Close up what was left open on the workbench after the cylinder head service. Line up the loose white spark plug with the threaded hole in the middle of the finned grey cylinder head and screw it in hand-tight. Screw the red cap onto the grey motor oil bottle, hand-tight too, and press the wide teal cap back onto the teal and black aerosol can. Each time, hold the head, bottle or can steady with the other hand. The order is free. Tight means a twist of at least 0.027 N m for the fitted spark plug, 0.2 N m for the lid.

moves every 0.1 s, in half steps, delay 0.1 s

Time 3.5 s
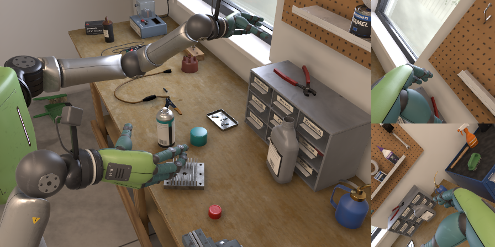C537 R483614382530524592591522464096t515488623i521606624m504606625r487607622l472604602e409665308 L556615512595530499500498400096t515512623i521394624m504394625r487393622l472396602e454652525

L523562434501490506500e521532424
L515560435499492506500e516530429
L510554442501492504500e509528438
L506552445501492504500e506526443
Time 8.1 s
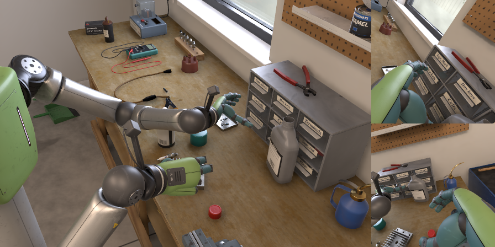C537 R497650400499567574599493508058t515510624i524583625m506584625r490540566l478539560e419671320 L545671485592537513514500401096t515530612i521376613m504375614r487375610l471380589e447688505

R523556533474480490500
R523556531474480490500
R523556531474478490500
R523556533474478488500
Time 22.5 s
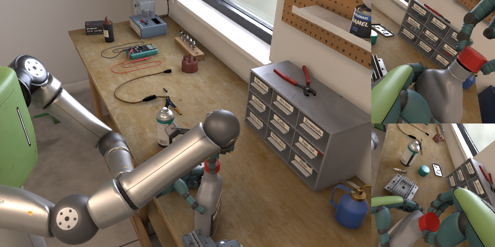C537 R514663416501600500509500600031t515523624i523569625m505569625r490543555l478542550e445644359 L512691416587537467464500407096t516513622i521387619m504389623r487391621l472394601e435704482

R500518500
R502522500
R502524500
R502526500
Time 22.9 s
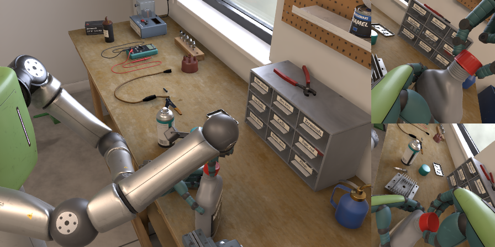C537 R514665416501600501509499600031t514523624i523569625m505569626r490543555l478542550e445646358 L512691416587537467464500407096t515513622i521387619m504389623r488391621l472394601e435704482

R502524500
R502522500498506502500t504530490i498485497 Lt494479503i499506502r501509502
R502522500498538502500e489522463
R504522497498572500500
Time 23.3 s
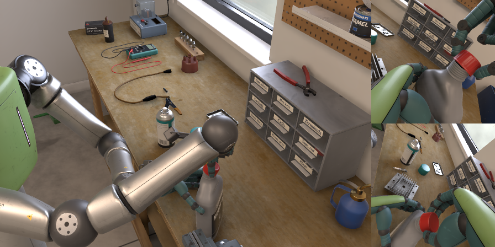C537 R514665416500600501511499599031t513523624i523568624m505569626r490543555l478542550e445646358 L512691416587537467464500407096t515514622i521388619m505389623r488391621l472394601e435704482

R502522498498594500500
R502522500500604502500e482530456
R502520500500606502500e489522477
R502516498500608500500t515530491i498488497m499484494
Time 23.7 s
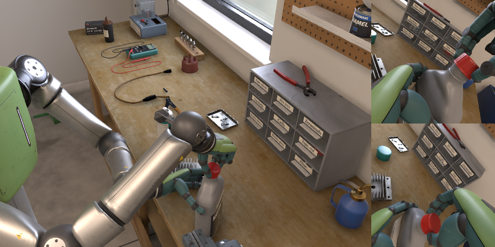C537 R514667416500600500574500567030t506523623i524566625m506569625r490543555l478542550e441651347 L513691416586537466464500407096t513513622i521388619m505389624r489391621l472394601e435704483

R502508500500610500500t509531490i498487496m500486495
R502504500498610502500
R502504502498610502500t503532489i497486495m500488496
R500506502498610500500e522452570
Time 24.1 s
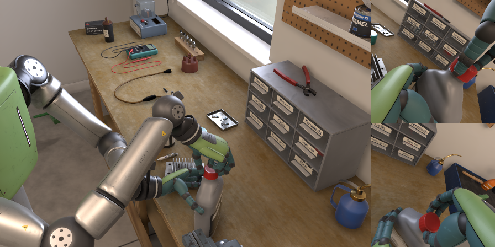C537 R514668416500600500600500492031t513522624i524567625m506568624r490543555l478542550e442650351 L512691416587537467464500407096t513513622i521388619m505389623r489390621l472394601e435704483

R500506502498610502500e518418570 Lt497479503i499505502m500513502r500510502
R500506502498612502500e514408585
R500506502498606502500e506420594 L503504504500500500500
R500506500498596502500e498436597 Lt498479503r500512503
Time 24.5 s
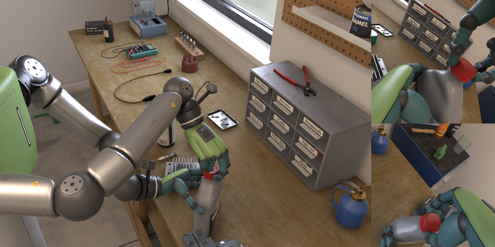C537 R514668416500600500562500422030t511523624i524568625m505569624r490543555l478542550e446636366 L512691416587537467464500407096t513513622i521387619m504389623r488390621l472394601e435704483

R500504500500562500500e496464567 L504504501
R500504502500524500500
R500504500
Lt499479503m500514502
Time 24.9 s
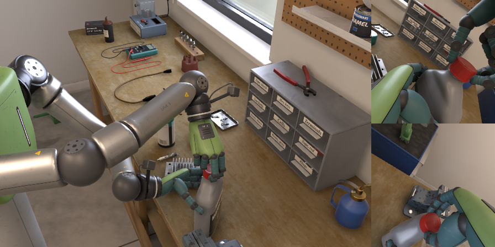C537 R514668416500600500530499405031t511523624i524568625m505569624r490543555l478542550e446627380 L512691417587537467464500407096t513513622i521387619m505389623r488391621l472394601e435704483

Rt504526492i498487496m501489497
Rt501511498i499495499m500495499
Rt500499500i500501500m499500500e500494498
Rt500499500m500501500
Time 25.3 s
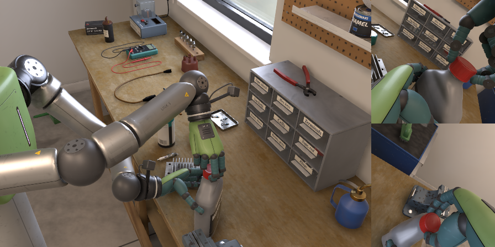C537 R514668416500600499530499405031t511522624i524568625m505569624r490543555l478542550e446627381 L512691417587537467464501407096t514513622i521387619m504389623r488391621l472394601e435704483

R500504502502498500500t500499500i500502500m500502500e499490496
Rt500499500i500502500m500502500
R500500500500496500500t500496500i500504500m500504500r500500501
R502500500500466500500t502494500i500508500m501507500r500499502l500499501
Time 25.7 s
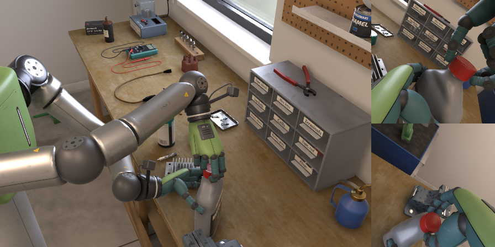C537 R514668416500600500531500405037t511520624i524571625m505571624r490543555l478542550e446625380 L512691416587537467464500407096t516513622i520387619m504389624r488391621l472394601e435704483

R502500500500430500500t503496500i500506500m501505500r500498506l501498505
R502500498500406500500t503499500r500499504l501497505e491488398 Li501505502m500514502r500510503
R500500500500396500500t502501500m501500500r500499506l501499506e486498391
R500498500502392500500m501500500r500499505e483516393
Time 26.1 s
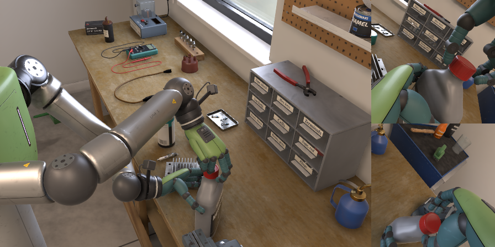C537 R514668416500600499576500435047t513515624i524577625m506577624r490541560l478539555e445624366 L512691417587537467464500407096t516513622i521387618m504389623r488391621l472394601e435704483

R500498500502390500500m500500501r500499505l500500504e480524402
R500500500500392500500r500500502l500500502e478526418
R500498502502396500500t501500500r500500501e481530438 Lt495480502
R502498502502398500500e485534456
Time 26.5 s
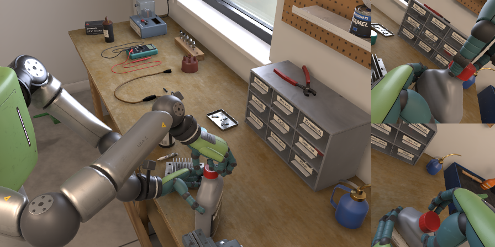C537 R514668416500600499599501512046t514516624i524577625m506577625r490540566l478539559e441628345 L512691417587537467464500407096t516513622i521387618m504389624r487391621l472394601e435704483

R504500499502406500500e493534477
R502500500502412500500
R502500500502410500500
R502500500502408500500 Lt494480502m501515502
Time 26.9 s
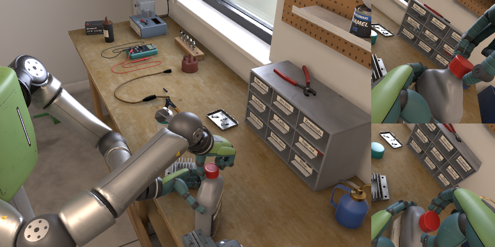C537 R514668416500600500567500574046t515516624i524577625m506577625r490540566l478539559e439635340 L513691416587537467464500407096t516512622i521386618m504389623r487390621l472394601e435704483

R500502500500408500500e520508558
R500502502500408498500e523492575
R500498502502440498500
hold
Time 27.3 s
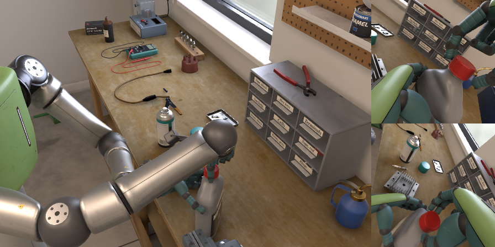C537 R514668416500600500508500600046t515516624i524577625m506577625r490540566l478539559e444637352 L513691417587537467464500407096t516512622i521386618m504389624r488390621l472394601e435704483

R500500498500496500500 Lt493480502r501511502
hold
hold
Rt500502500i500498500m500498500
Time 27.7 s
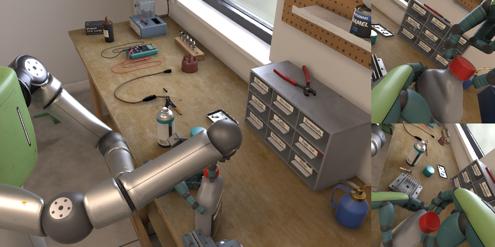C537 R514668416500600501503499600046t515516624i524577625m506577625r490540566l478539559e444637355 L513691417587537467464500407096t515512622i521386618m504389623r488390621l472394601e435704483

Rt500504500i500495500m500495500 Lt494480502r500513503
Rt500504500m500495500
Rt500504500i500496500m500495500
Rt500503500i500496500m500495500
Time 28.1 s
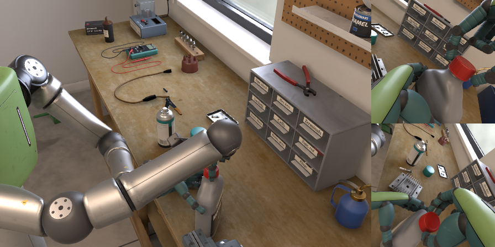C537 R514668416500600501503499600039t515519624i524573625m506573625r490540566l478539559e444637355 L513691416587537467464500407096t515512622i521386618m504389623r488390621l472394601e435704483

Rt500503500i500496500m500495500
Rt500499500i500496500m500500499
Rt500504500i499499500m500497499
Rt501517497i499494499m500492497r500500498l501500498
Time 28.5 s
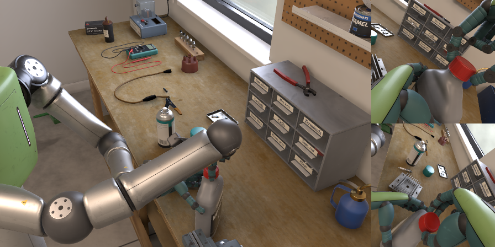C537 R514668416500600501503499600035t515520624i524570625m506570626r490540566l478539559e444637355 L512691416587537467464500407096t515512622i522387618m504389623r488390621l472394601e435704483

Rt502523494i498491497m500489496r500500497
R502500500498504500500l501501497
R502500500498536500500t502522494i499489497m500488496r500500497
R502500500498574500500r500500497l501500498
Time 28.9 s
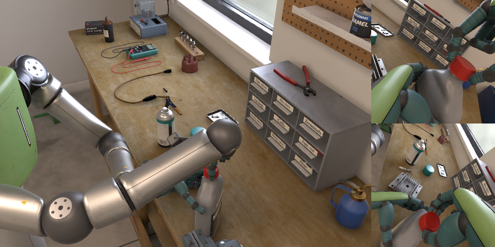C537 R514668416500600500508500600032t515523624i524570625m506569625r490540563l479540557e444637355 L513691417587537467464500407096t515512622i522386618m504389623r488390621l472394601e435704483

R500500498500590500500l500500498e475486425
R500500500502592500500t502523494i498489498r500500497l500500498e478470443
R500500500502592500500t502525493i498488497m500487496l500500498
R500500500500592500500t502526492i498487497m499486495r500501497l500501498
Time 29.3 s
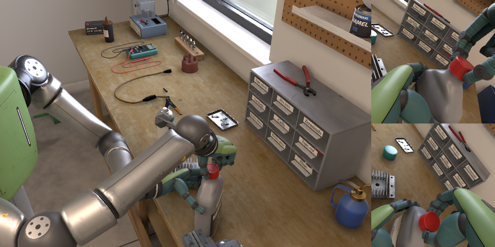C537 R514668416500600500568500573031t515523624i524569625m506569625r490540560l479540554e440634341 L512691416587537467464500407096t514512622i522387618m504389623r488390621l472394601e435704483

R500500500500594502500l500501498e502470512
R500500500500600502500t503528492m499485495l500501498
R502500500500604500500t504531490i497485496m500484494r500501499 Lt496480502r501513503
R502500502500608500500l500501499
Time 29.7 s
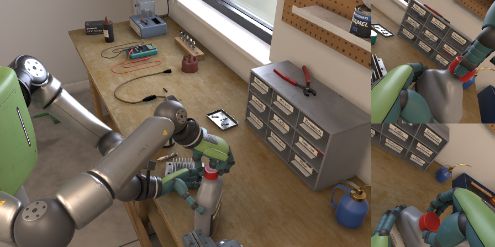C537 R514668416500600500599500510031t514523624i524569625m505568625r490541557l478541552e439627342 L512691416587537467464500407096t514512622i522387618m504389623r488390621l472394601e435704483

R502502502500610502500e523476590
R500502500500610502500r499501499e521484602
R500502500498610502500e518496611
R500502502498604502500e512506613
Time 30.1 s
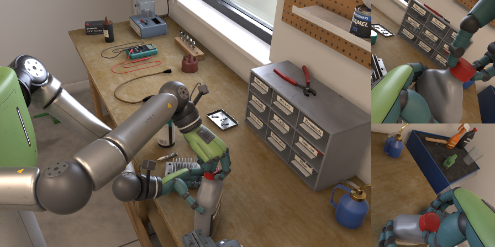C537 R514668416501600501575500434031t515522624i524569625m506568625r490542556l478542551e444623360 L512691416587537467464500407096t515512622i522387618m504389623r488390621l472394601e435704483

R498502502498594502500e505510606
R496502503500556502500
R498500500500518502500
Rt509531489r500501499
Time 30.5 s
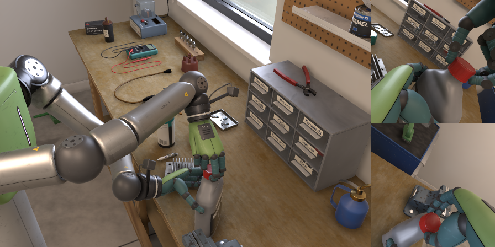C537 R514668416500600500532500405031t511522624i524568625m506569625r490542556l478542551e445624380 L512691417587537467464500407096t514512622i522387618m504389623r488390621l472394601e435704483

Lt498481502i498505502m500516502
R500500502500506500500
R500500500500528500500t510532489
R500502500502552502500e493506574 Lt499481502
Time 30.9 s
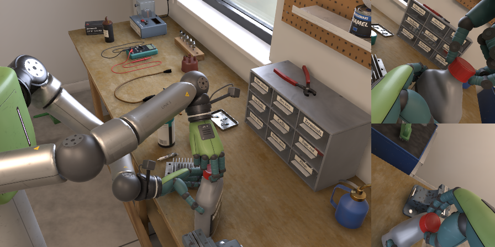C537 R514668416500600499526499404031t511522624i524568625m506569625r490543556l478542551e445624381 L512691416587537466464501407096t514512622i521386618m504389623r488390621l472394601e435704483

R500502502502554502500e486498585
R498500502500530500500t512532489
hold
hold
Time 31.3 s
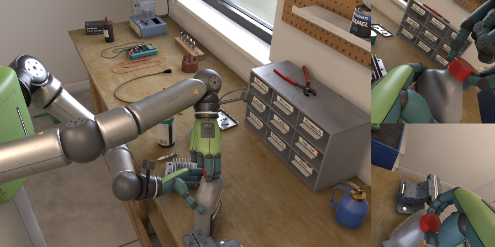C537 R514668416500600499498500400031t510523624i524568625m507569625r490543556l478542551e443625395 L512691417586537466463501407096t514512622i521386618m504389623r488390621l472394601e435704483

Rt509520495i498492498m499490497
Rt501503500i500499500m500498500
Rt500499500i500501500m500501500
R500498500t500499500i500502500m500501500
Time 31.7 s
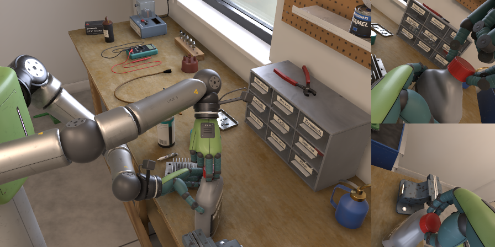C537 R514668416500600499498499400033t509521624i525568625m506570626r490543556l478542551e443625395 L512691417586537466463501407096t515512622i521386618m504389623r488390621l472394601e435704483

R500478500502502500500t501499500i500502500m500502500
R501454494502500498500t501498500i500502500m500503500e493466497
R504440473507490493500t502494500i500507500m500507500r500498502l500499502e500446443
R505438451512480488500t504490500i499512500m500512500r500499504l500499503
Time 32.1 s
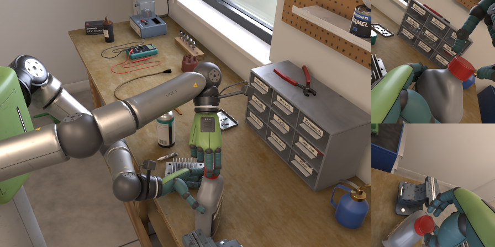C537 R514661415502600501499501400038t510519624i525571625m507573626r490543556l478542551e443621395 L513691417587537467464500407096t517512622i521386618m504389623r488391621l472394601e435704483

R498456444516476484500t504487500i499516500m500515500r500497505l501498506
R489476451517474481500t503485500i499517500m500517500r500499506l501499503 L500500502t494481502r501512503
R478496459519472481500t502484500i500518500m500517500r500500504l501498503 L503482506
R471510464517472481500t501484499i500516499m500517499r500500504l501499503 L510464511500498500500
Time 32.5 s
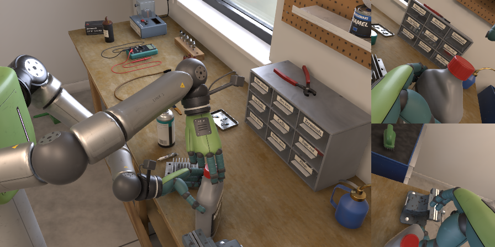C537 R513654404513598514519512402073t514503624i524590626m507591626r490540562l478540556e442612367 L513690417586538467464500407096t516512622i520386618m503389623r487391621l472394601e435704483

R466518473517472481500t501487499i500511499m500512500r500500502e469508385 L533460530500494498500e522480511
R462522477517470481500i500506499m500507500r500500502l500500502 L554470553500492498500e526478523
R465526485518472483500 L570484567500490500500e520480529
R467530495518472483500i500501500r500500501l500500501 L573492568500488500500e518480526
